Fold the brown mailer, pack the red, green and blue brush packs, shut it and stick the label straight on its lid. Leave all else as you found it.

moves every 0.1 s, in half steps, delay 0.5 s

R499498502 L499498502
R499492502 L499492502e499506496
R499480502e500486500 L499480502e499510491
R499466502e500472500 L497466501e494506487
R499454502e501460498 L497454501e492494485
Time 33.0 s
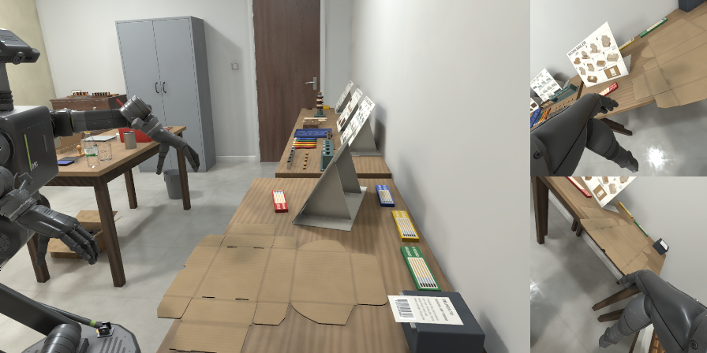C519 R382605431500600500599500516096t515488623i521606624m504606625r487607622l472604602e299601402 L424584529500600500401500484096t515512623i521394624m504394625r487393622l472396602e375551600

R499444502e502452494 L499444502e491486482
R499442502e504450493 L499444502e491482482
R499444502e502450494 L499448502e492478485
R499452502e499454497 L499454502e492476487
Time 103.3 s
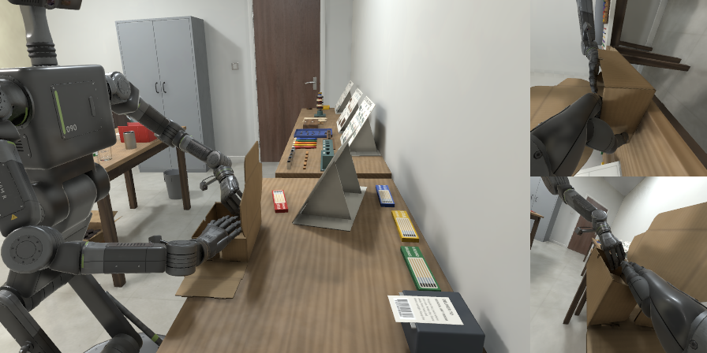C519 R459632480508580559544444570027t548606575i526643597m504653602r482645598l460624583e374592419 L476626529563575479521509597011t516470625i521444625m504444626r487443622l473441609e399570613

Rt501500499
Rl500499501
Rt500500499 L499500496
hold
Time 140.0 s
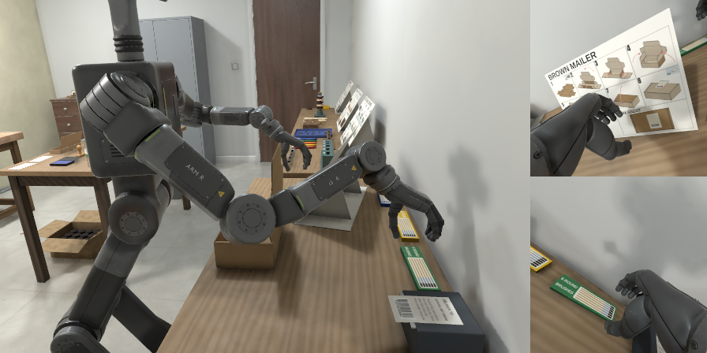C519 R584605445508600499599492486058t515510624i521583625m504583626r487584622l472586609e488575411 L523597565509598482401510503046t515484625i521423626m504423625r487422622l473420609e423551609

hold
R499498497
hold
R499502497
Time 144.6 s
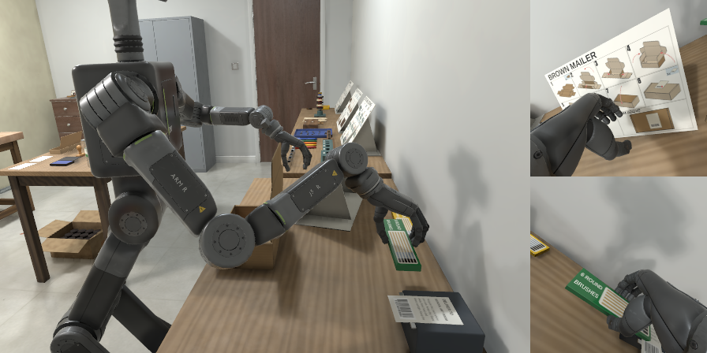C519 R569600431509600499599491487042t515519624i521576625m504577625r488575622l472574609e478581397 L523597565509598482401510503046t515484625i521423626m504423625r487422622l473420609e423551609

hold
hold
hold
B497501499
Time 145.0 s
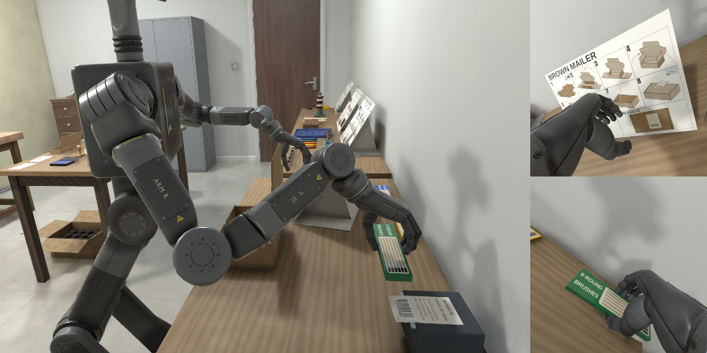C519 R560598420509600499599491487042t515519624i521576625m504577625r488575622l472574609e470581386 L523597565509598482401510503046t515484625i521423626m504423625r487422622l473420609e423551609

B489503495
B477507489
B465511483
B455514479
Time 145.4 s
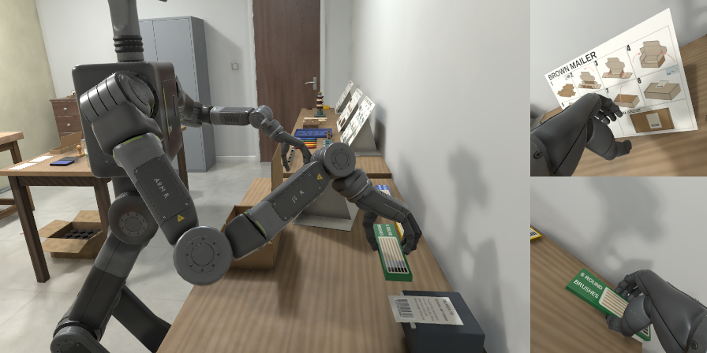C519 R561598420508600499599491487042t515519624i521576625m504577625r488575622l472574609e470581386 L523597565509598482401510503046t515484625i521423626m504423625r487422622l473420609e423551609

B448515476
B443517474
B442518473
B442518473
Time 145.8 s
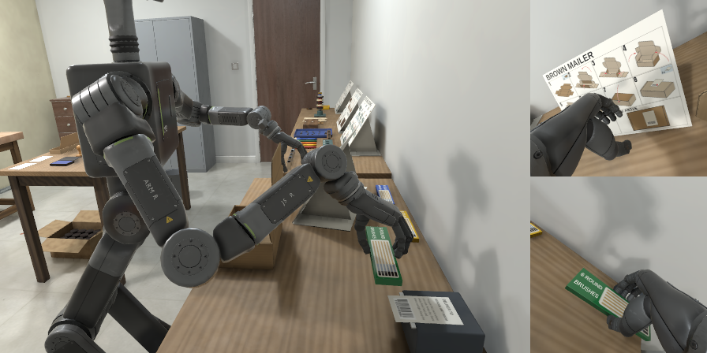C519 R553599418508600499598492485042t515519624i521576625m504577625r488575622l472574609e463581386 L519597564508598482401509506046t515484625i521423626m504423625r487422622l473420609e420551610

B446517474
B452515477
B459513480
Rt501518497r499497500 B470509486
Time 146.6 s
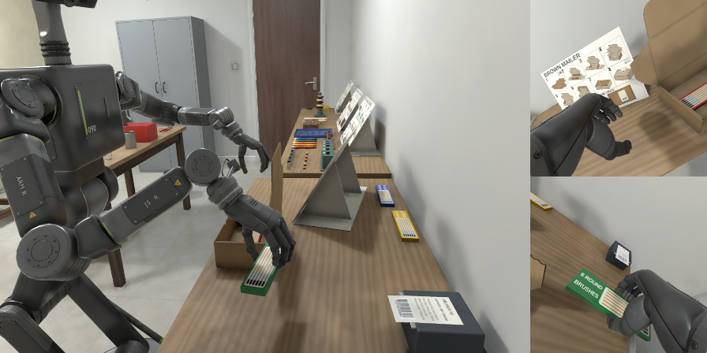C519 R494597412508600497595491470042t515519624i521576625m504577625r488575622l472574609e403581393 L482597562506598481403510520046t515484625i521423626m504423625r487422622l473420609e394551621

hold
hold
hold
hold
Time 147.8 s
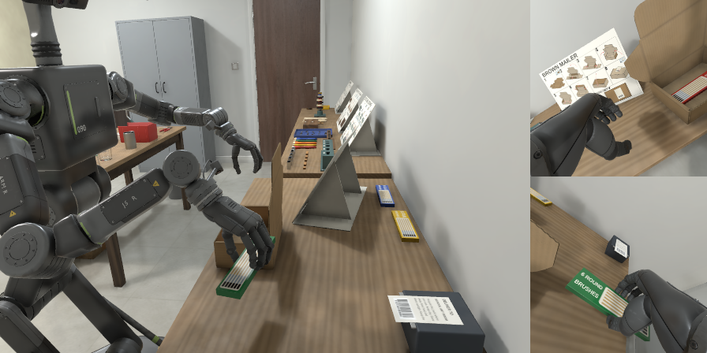C519 R486598412508600497594491468043t515519624i521576625m504577625r487575622l472574609e391581396 L478597561505598481403510523046t515484625i521423626m504423625r487422622l473420609e389551624

R504506630501492503500
R509506627499492502500e546502572
R513508620500490500500e552486553
R518512613503492499500e548486554
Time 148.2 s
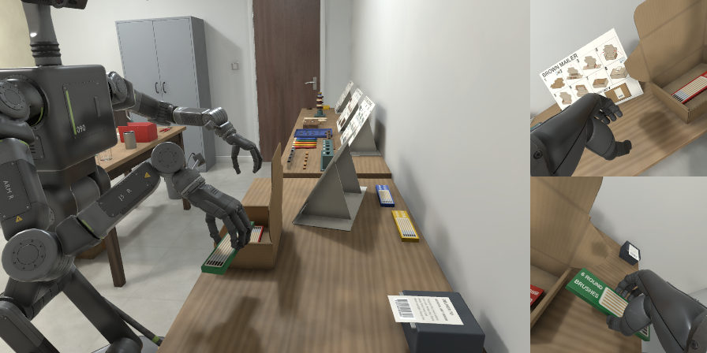C519 R475598435509600497596491474043t515519624i521576625m504577625r487575622l472574609e388587402 L478597562506598481403510523046t515484625i521423626m504423625r487422622l473420609e389551624

R521516604502492501500e538490565
R524520599500492500500e529492571
R527524585501494498500e522490562
R524528567503496499500
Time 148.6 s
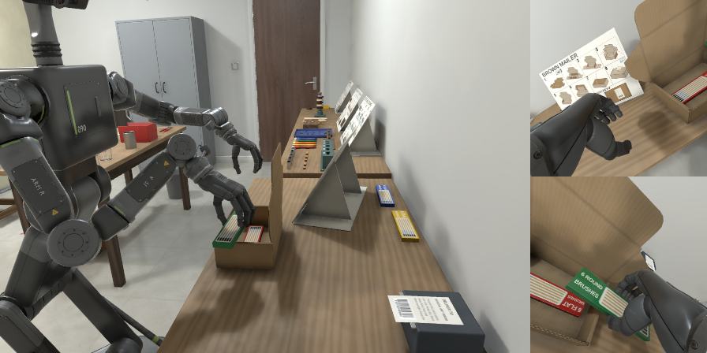C519 R476599463508600498597492479043t515519624i521576625m504577625r487575622l472574609e396590418 L478597562505598481403510523046t515484625i521423626m504423625r487422622l473420609e389551624

R515518537t499518496
hold
R499498497
hold
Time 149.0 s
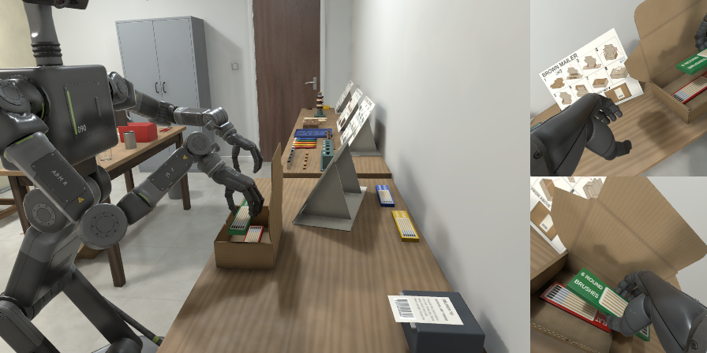C519 R481604485508600498598492485043t515519624i521576625m504577625r487575622l472574609e405587431 L478597562505598481403510523046t515484625i521423626m504423625r487422622l473420609e389551624

hold
hold
R499510497500496500500
R497524497500494500500
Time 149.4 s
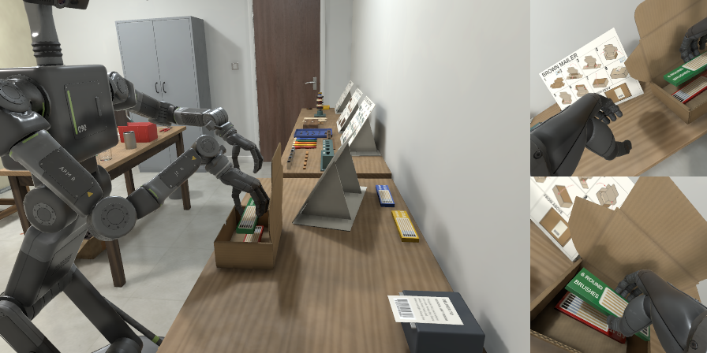C519 R484607493508600499599492486043t515519624i521576625m504577625r487575622l472574609e407586439 L478597562505598481403510523046t515484625i521423626m504423625r487422622l473420609e389551624

R497542495
R499552497
R499556497
R498558499
R498548499
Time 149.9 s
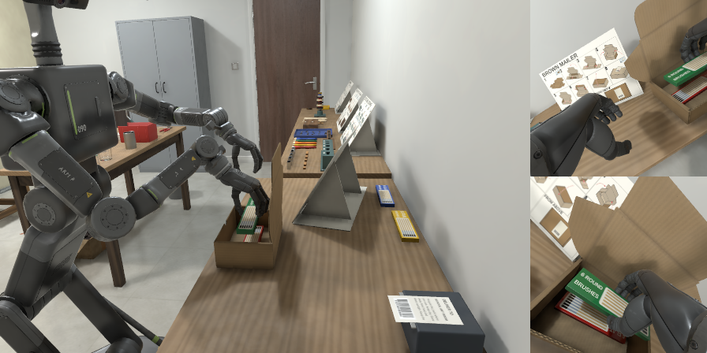C519 R484608493508600499599492487043t515519624i521576625m504577625r487575622l472574609e407586438 L478597562505598481403510523046t515484625i521423626m504423625r487422622l473420609e389551624

R498536499t501514497i500493499m500496499
R499520497t500505500i500497500m500499500r500499500
Rt500499500i500501500m500501500r500501500l500501500
R499502497500500500500t500499500m500502500r500501500l500502500
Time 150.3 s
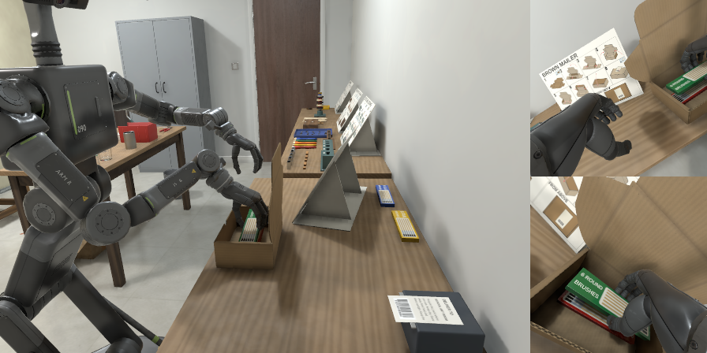C519 R484619492508600499599492489043t515519624i521576625m504577625r487575622l472574609e403588437 L478597562505598481403510523046t515484625i521423626m504423625r487422622l473420609e389551624

Rt500499500i500502500m500502500r500502500l500503500
R499500497t500499500i500503500m500503500r500502500l500503500
Rt500494500i500506500m500505500r500507500l500507500
Rt500491500i500506500m500506500r501509500l500511500
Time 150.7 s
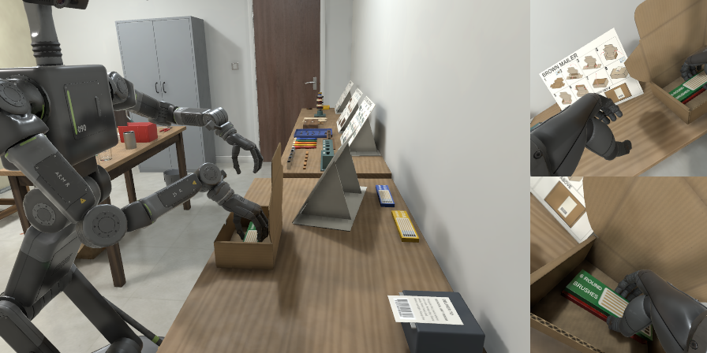C519 R484627492508600499599491489043t515518624i521576625m504577625r487575622l472574609e401590438 L478597562505598481403510523046t515484625i521423626m504423625r487422622l473420609e389551624

Rt500493500m500504500r501506500
Rt500497500
hold
hold
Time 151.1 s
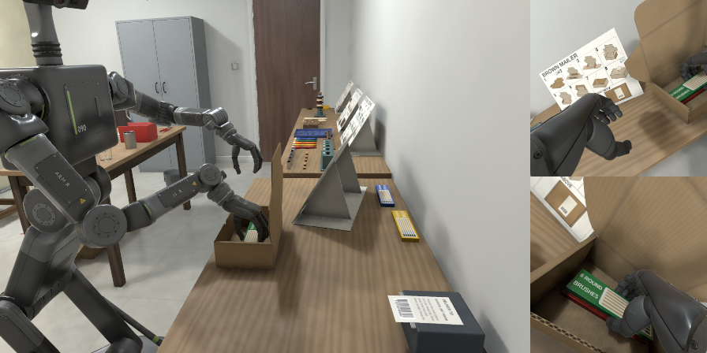C519 R484627492508600499599492489048t515516624i521579625m504579625r487578622l472577610e401590438 L478597562505598481403510523046t515484625i521423626m504423625r487422622l473420609e389551624

Re509494492
R498496499e527482475
Re545466460
Re552456458
Re555450461
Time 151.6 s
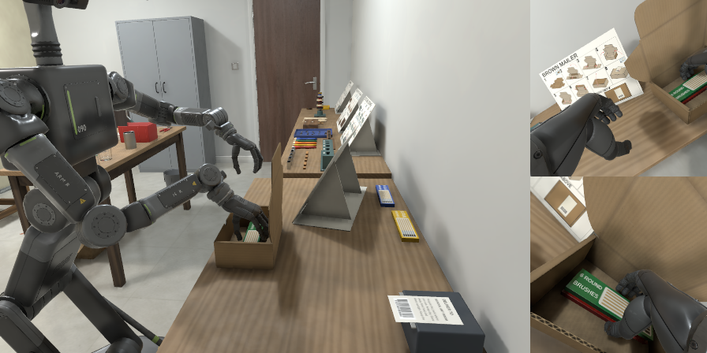C519 R484627492508600499599492489061t514508624i521585625m504585625r488586622l472588610e401590438 L478597562505598481403510523046t515484625i521423626m504423625r487422622l473420609e389551624

Re553446467
Re553442473
Re551438481
Re549436486
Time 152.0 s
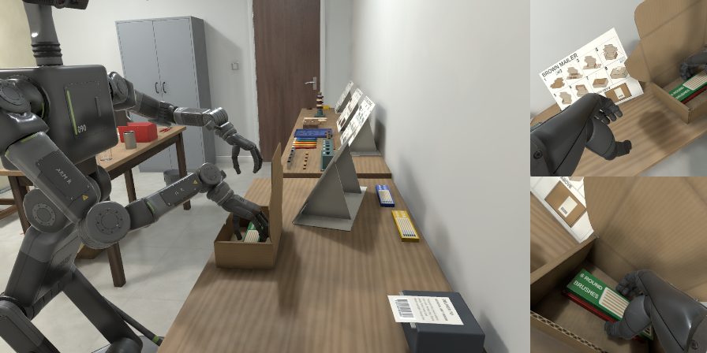C519 R484627492509600499599491489061t514508624i521585625m504585625r488586622l472588610e406586433 L478597562505598481403510523046t515484625i521423626m504423625r487422622l473420609e389551624

Re548432495
Re544432500
Re542430507
R498498499e539428515
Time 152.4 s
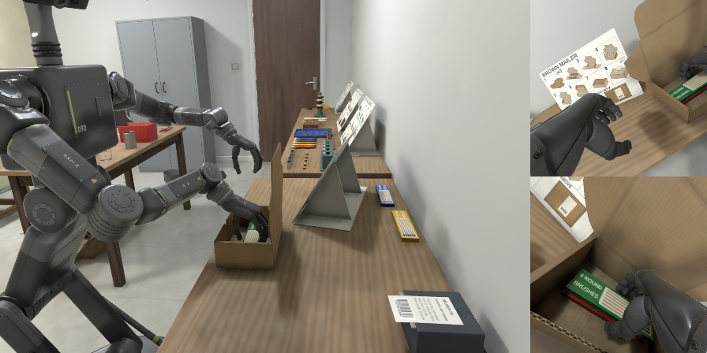C519 R484627492509600499599491489061t514508624i521585625m504585625r488586622l472588610e417575425 L478597562505598481403510523046t515484625i521423626m504423625r487422622l473420609e389551624

Re537426521
Re533426528
Re529428535
Re524428542
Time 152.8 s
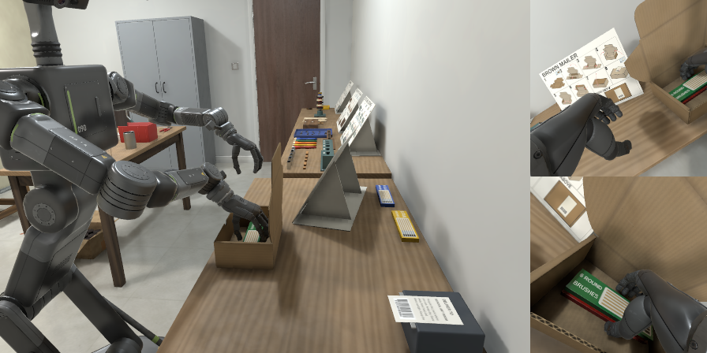C519 R484627492509600499599491489061t514508624i521585625m504585625r488586622l472588610e427561423 L478597562505598481403510523046t515484625i521423626m504423625r487422622l473420609e389551624

Re520430549
Re513440544
hold
hold
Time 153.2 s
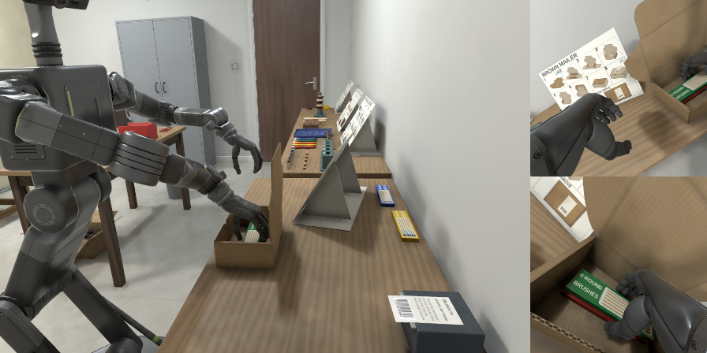C519 R484627492509600499599491489061t514508624i521585625m504585625r488586622l472588610e435546427 L478597562505598481403510523046t515484625i521423626m504423625r487422622l473420609e389551624

R499498497
hold
hold
R498478499
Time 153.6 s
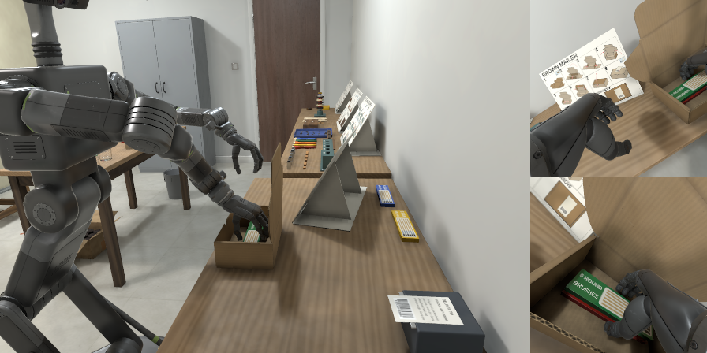C519 R484627492509600499599491489061t514508624i521585625m504585625r488586622l472588610e439531436 L478597562505598481403510523046t515484625i521423626m504423625r487422622l473420609e389551624

R496458499e501488479
R498448499e499492470
R497446497t501503500i500497500m500497500r500497500l500498500e498496468
R496422492t501509500i500491500m500492500r500492500l500493500e495494452
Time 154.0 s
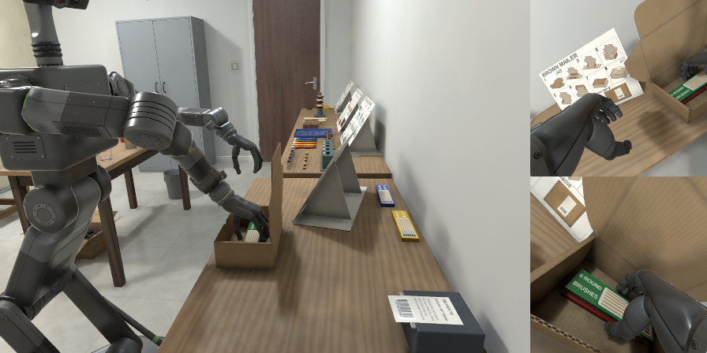C519 R484627492508600499599492489061t514508624i521585625m504585625r488586622l472588610e439530436 L478597561505598481403510523046t515484625i521423626m504423625r487422622l473420609e389551624

R492394485t500512500i500488500m500488500r500488500l500489500e492484441
R487384468t500511500i500488500m500488500r500488500l500490499
R481384449t500510500i500489500m500488500r500488500l500490499
R476394431t500509500i500495500m500495500r500494500l500496500
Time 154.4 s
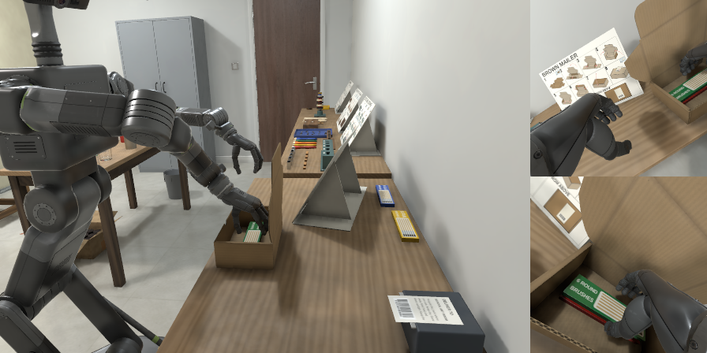C519 R484620492508600499599492489061t514508624i521585625m504585625r488586622l472588610e439528432 L478597562505598481403510523046t515484625i521423626m504423625r487422622l473420609e389551624

R473404415t500503500i500496500m500496500r500495500l500494500e464430412
R470416404499494502500t500504500m500498500e450436403
R470426398499488504500t500504499i499497500e434446394
R472432392501482504500t500502500i500499500e417456388
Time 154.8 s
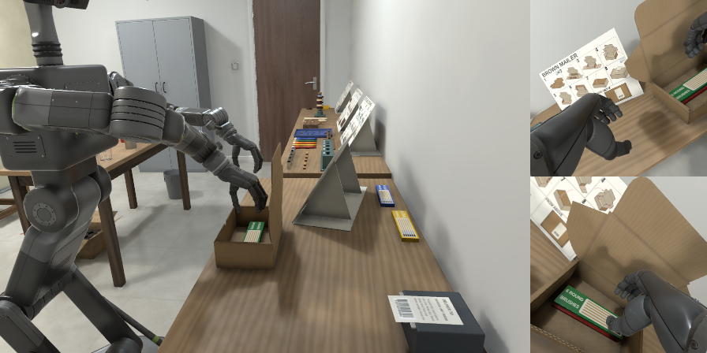C519 R483600489509600499599491489039t515519625i521573625m504573625r488574622l472576609e437524420 L478597562505598481403510523046t515484625i521423626m504423625r487422622l473420609e389551624

R473438390500478506500
R475440391498476506500
R476444393498478506500
R478448394501478504500
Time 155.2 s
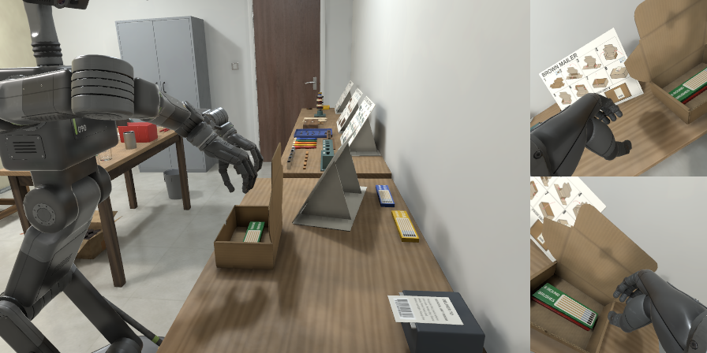C519 R478580473509600499599491490025t515526625i521566625m504566625r488566622l472569609e429510401 L478597562505598481403510523046t515484625i521423626m504423625r487422622l473420609e389551624

R481452397501478504500e398502439
R482456401499480504500e409502456
R483456404499480504500
R485460411499482504500
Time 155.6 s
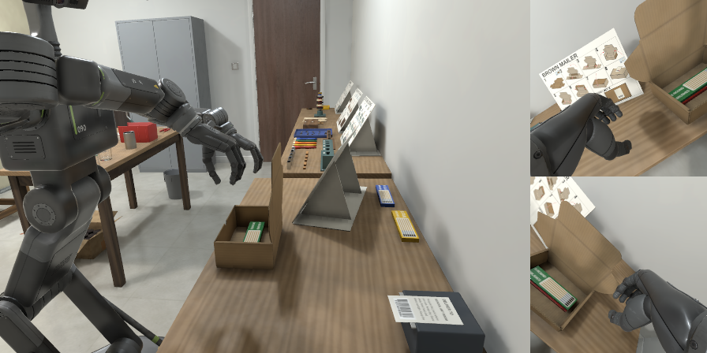C519 R472566450506600500600495505022t515528625i521565625m504565625r488566622l472568609e410503378 L478597561505598481403510523046t515484625i521423626m504423625r487422622l473420609e389551624

R488466422499484504500
R493478451499490504500
hold
hold
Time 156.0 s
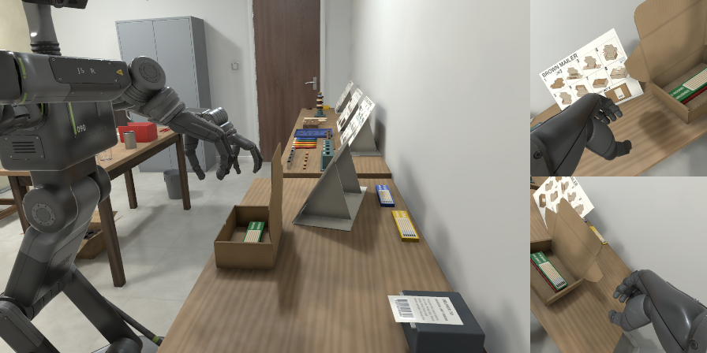C519 R468556428503600500598497521022t515528625i521565625m504565625r488566622l472568609e388503365 L478597561506598481403510523046t515484625i521423626m504423625r487422622l473420609e389551624

hold
hold
hold
R500500500
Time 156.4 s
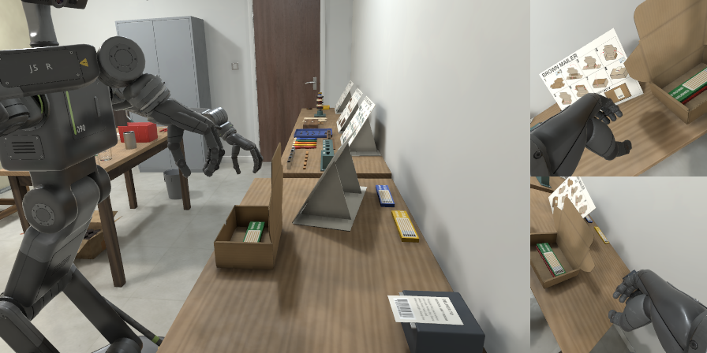C519 R465549412500600501595500531022t515528625i521565625m504565625r488566622l472568609e377506361 L478597561506598481403510523046t515484625i521423626m504423625r487422622l473420609e389551624

hold
R500500500
hold
hold
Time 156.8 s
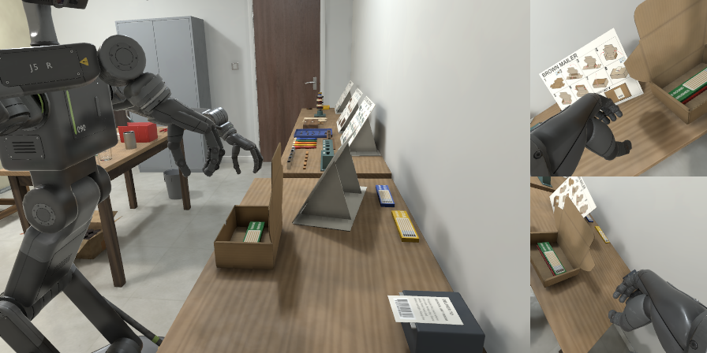C519 R465549412500600500595500531022t515528625i521565625m504565625r488566622l472568609e377506361 L478597561505598481403510523046t515484625i521423626m504423625r487422622l473420609e389551624

hold
B504502504
B512506511
B520511519
B528515526
B536519533
B542522539
B547526544
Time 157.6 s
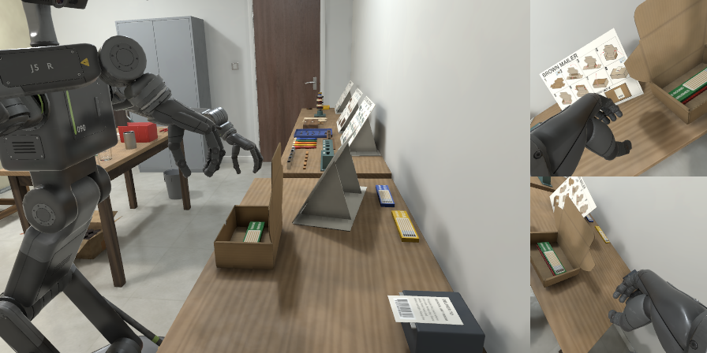C519 R466549413500600500595500532022t515528625i521565625m504565625r488566622l472568609e378506361 L478597562506598481403510522046t515484625i521423626m504423625r487422622l473420609e389551624

B551529549
B555531552
B557533555
B560534557
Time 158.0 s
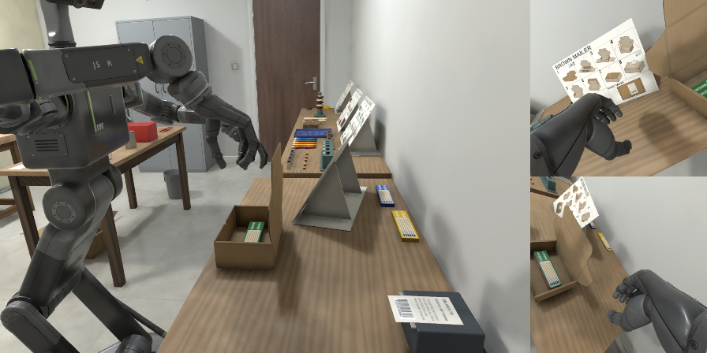C519 R484550426500600500592500539022t515528625i521565625m504565625r488566622l472568609e401506368 L485597576507598482402510515046t515484625i521423626m504423625r487422622l473420609e392551631

B560534557
B558533555
B556532554
B553530551
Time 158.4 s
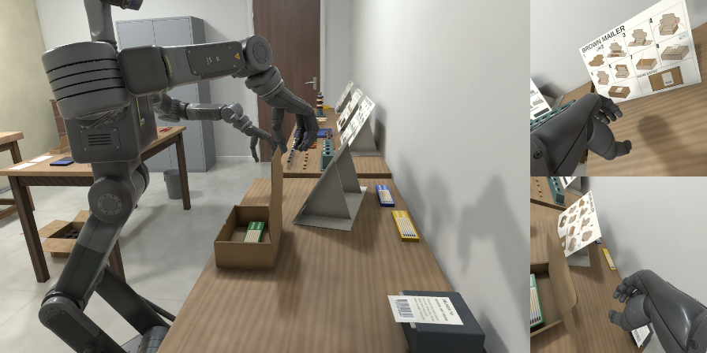C519 R516550455500600500585500552022t515528625i521565625m504565625r488566622l472568609e442506386 L495597603510598483400510500046t515484625i521423626m504423625r487422622l473420609e394551644

B549527546
B544524541
B538521536
B531517529
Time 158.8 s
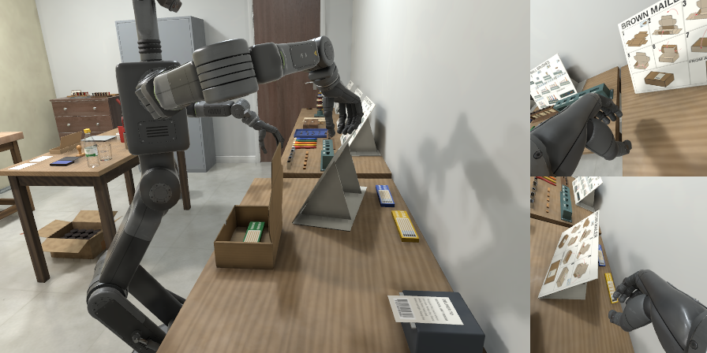C519 R549550496499600500575501566022t515528625i521565625m504565625r488566622l472568609e487506414 L502597638512598485402510483046t515484625i521423626m504423625r487422622l473420609e395551661

B524513522
B516508515
B507503507
hold
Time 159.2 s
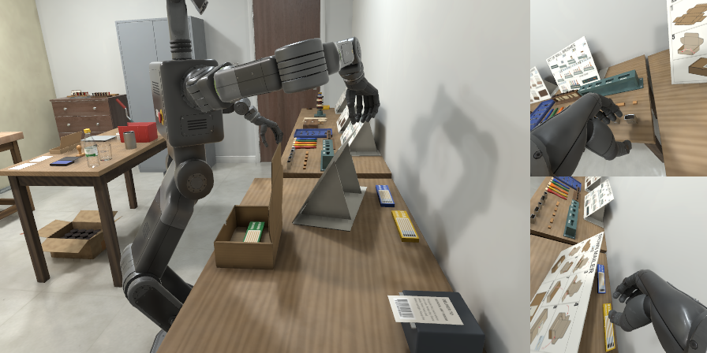C519 R569550534499600500565501576022t515528625i521565625m504565625r488566622l472568609e520506443 L503597668514598486405510469046t515484625i521423626m504423625r487422622l473420609e394551674

hold
hold
hold
hold
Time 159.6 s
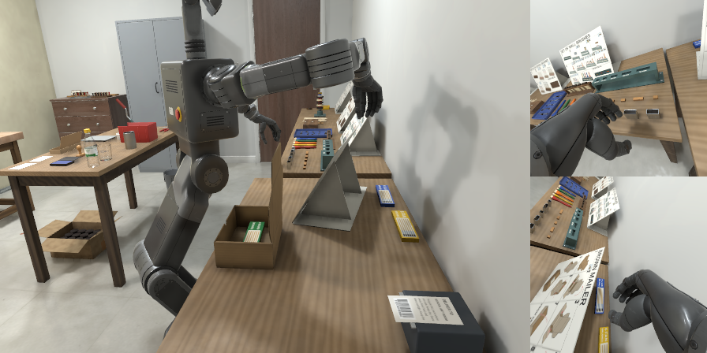C519 R577550554500600499559501581022t515528625i521565625m504565625r488566622l472568609e535506460 L501597683516598487408510462046t515484625i521423626m504423625r487422622l473420609e392551681

hold
hold
hold
R538524493500488500500
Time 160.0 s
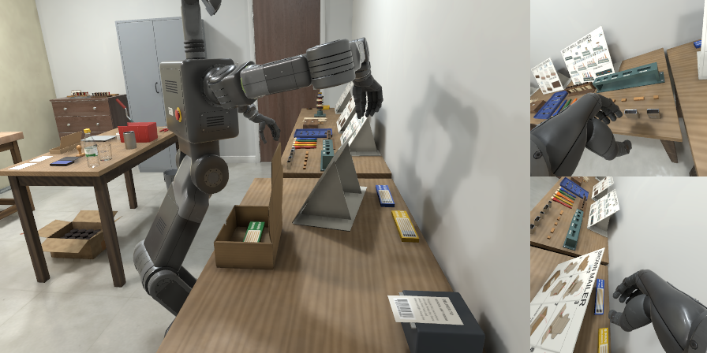C519 R577549553500600500559500581022t515528625i521565625m504565625r488566622l472568609e536506460 L501597682516598488408510462046t515484625i521423626m504423625r487422622l473420609e392551681

R578552492500474500500
R587580499500468500500
R573598507501468498500
R555610512501468498500
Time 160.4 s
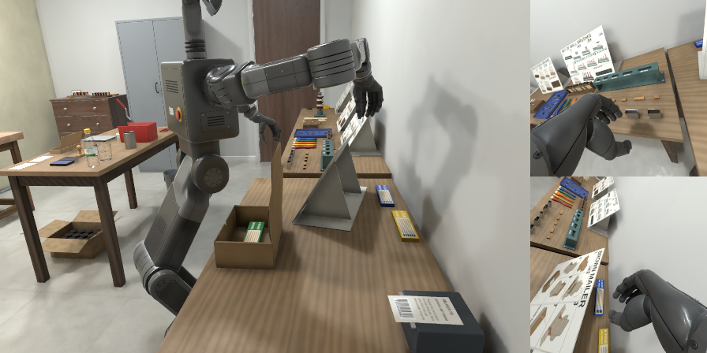C519 R578550554500600500559500581022t515528625i521565625m504565625r488566622l472568609e536506461 L501597682516598488408510462046t515484625i521423626m504423625r487422622l473420609e392551681

R539616515501468498500e536540552
R528618518503472499500e529544552
R522616518503476499500
R514614515501486498500
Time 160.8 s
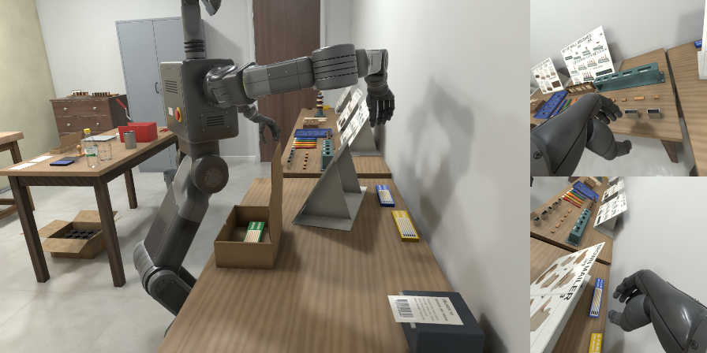C519 R590560553499600499546501589022t515528625i521565625m504565625r488566622l472568609e540509465 L501597682516598488408510462046t515484625i521423626m504423625r487422622l473420609e392551681

R511610516
R508602513
R505594510e507550538
R504580508e502542532
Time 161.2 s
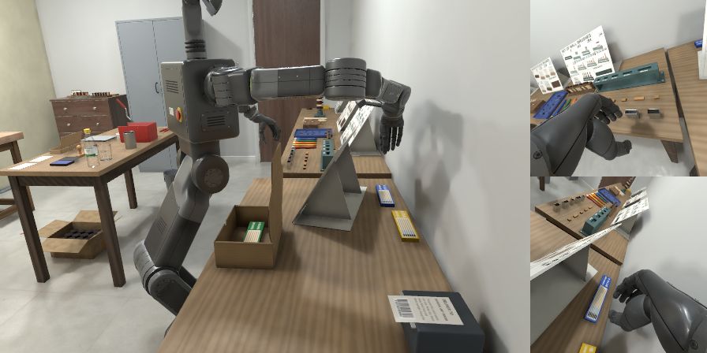C519 R600584556499600500525500597022t515528625i521565625m504565625r488566622l472568609e547518475 L501597682516598488408510462046t515484625i521423626m504423625r487422622l473420609e392551681

R503566505
R499538502
hold
hold
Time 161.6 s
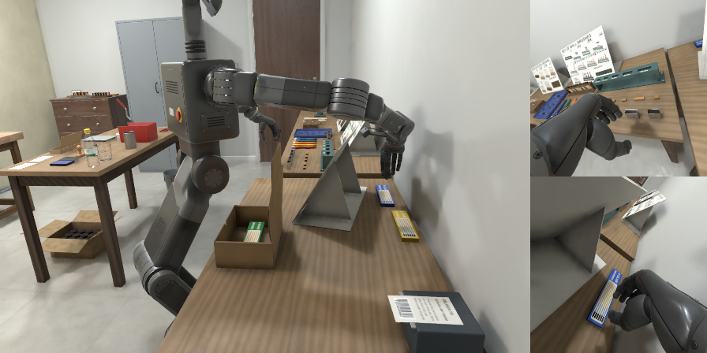C519 R602608560499600500518500598022t515528625i521565625m504565625r488566622l472568609e550531485 L501597682516598488408510462046t515484625i521423626m504423625r487422622l473420609e392551681

R498498499
R498500499
R498512499
R499524497
